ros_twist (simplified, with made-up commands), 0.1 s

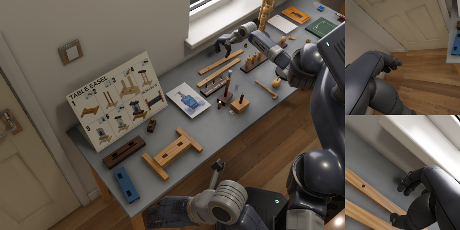R 382 -672 97, 0 1 -100, 81 -59 -1, 41, tips 15 19 124, 24 75 125, 6 75 125, -10 40 66, -21 39 60. L 421 363 428, 0 0 -100, -100 0 0, 96, tips 15 12 123, 21 -106 124, 4 -106 125, -13 -107 122, -28 -104 102. Base. Camera 363 648 1268, 13 -59 -80, -98 -21 0

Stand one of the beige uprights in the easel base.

right_twist: {linear: {x: -0.009, y: -0.072, z: -0.104}, angular: {x: 0.00, y: -0.03, z: -0.23}}
right_gripper: {position: 0.041}
right_thumb: {thumb_x: 0.000, thumb_y: 0.000, thumb_z: 0.000}
right_index: {index_x: 0.000, index_y: 0.000, index_z: 0.000}
right_middle: {middle_x: 0.000, middle_y: 0.000, middle_z: 0.000}
right_ring: {ring_x: 0.000, ring_y: 0.000, ring_z: 0.000}
right_little: {little_x: 0.000, little_y: 0.000, little_z: 0.000}
left_twist: {linear: {x: 0.000, y: 0.000, z: 0.000}, angular: {x: 0.00, y: 0.00, z: 0.00}}
left_gripper: {position: 0.096}
left_thumb: {thumb_x: 0.000, thumb_y: 0.000, thumb_z: 0.000}
left_index: {index_x: 0.000, index_y: 0.000, index_z: 0.000}
left_middle: {middle_x: 0.000, middle_y: 0.000, middle_z: 0.000}
left_ring: {ring_x: 0.000, ring_y: 0.000, ring_z: 0.000}
left_little: {little_x: 0.000, little_y: 0.000, little_z: 0.000}
cmd_vel: {linear: {x: 0.000, y: 0.000}, angular: {z: 0.00}}
